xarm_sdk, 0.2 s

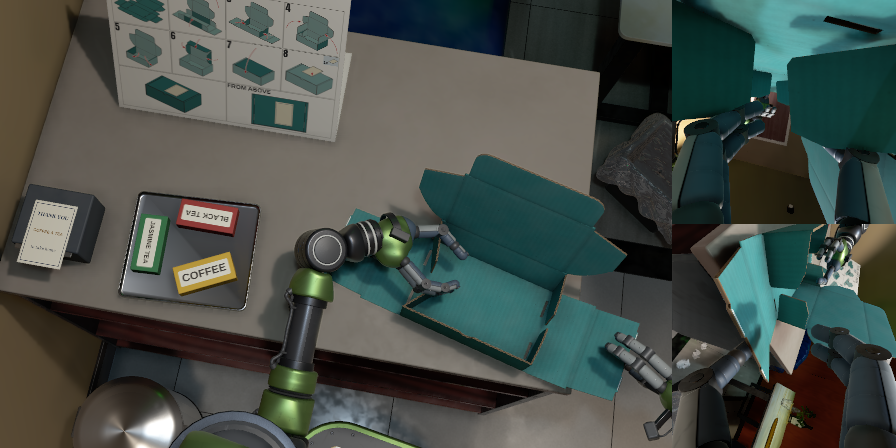R 456 -252 84, 43 82 -38, 4 40 91, 61, tips 0 -40 146, 12 38 147, -12 38 146. L 502 48 77, -5 -97 -24, 100 -3 -7, 43, tips 0 30 146, 12 -31 147, -12 -28 147. Base. Camera 134 137 1365, 28 9 -96, 33 -94 0
right.set_servo_cartesian([455.9, -252.1, 83.9, 112.7, 7.8, 155.8])
right.set_gripper_position(408)
right.move_thumb(0.0, -40.0, 145.5)
right.move_index(11.5, 37.5, 146.6)
right.move_middle(-11.5, 37.8, 146.3)
left.set_servo_cartesian([501.6, 47.9, 76.7, -164.6, 75.3, 103.1])
left.set_gripper_position(288)
left.move_thumb(0.0, 30.1, 145.9)
left.move_index(11.5, -31.1, 146.8)
left.move_middle(-11.5, -28.4, 146.6)
base.move(0.0, 0.0, 0.0)

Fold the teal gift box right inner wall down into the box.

right.set_servo_cartesian([457.6, -229.3, 126.4, 108.6, 7.2, 154.4])
right.set_gripper_position(334)
right.move_thumb(0.0, -30.5, 144.1)
right.move_index(11.5, 30.5, 145.6)
right.move_middle(-11.5, 31.3, 145.8)
left.set_servo_cartesian([499.6, 48.3, 71.3, -164.4, 76.0, 103.2])
left.set_gripper_position(299)
left.move_thumb(0.0, 29.3, 145.4)
left.move_index(11.5, -34.5, 146.8)
left.move_middle(-11.5, -28.9, 146.0)
base.move(0.0, -0.1, 0.0)
